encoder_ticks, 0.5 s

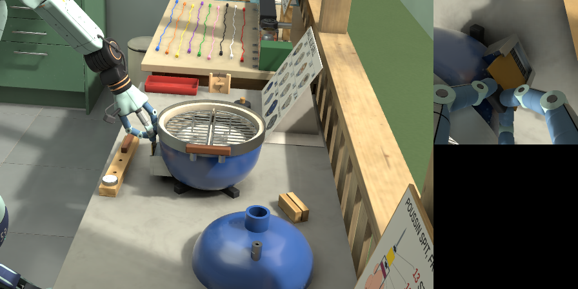R joints -36 2 128 -55 26 -40, 387 207 127, 47 2 -88, -46 86 -23, 13, tips 0 -19 145, 0 2 138, -19 12 145. Torso joints 160. Base. Camera 602 -1321 901, -2 89 -46, 100 5 6
1634,2075,3500,1421,2349,1598,13,0,-19,145,0,2,138,-19,12,145,160,0,0,2048

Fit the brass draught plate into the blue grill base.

1647,2096,3492,1450,2334,1568,13,-1,11,126,-8,1,134,13,-21,111,160,0,0,2048
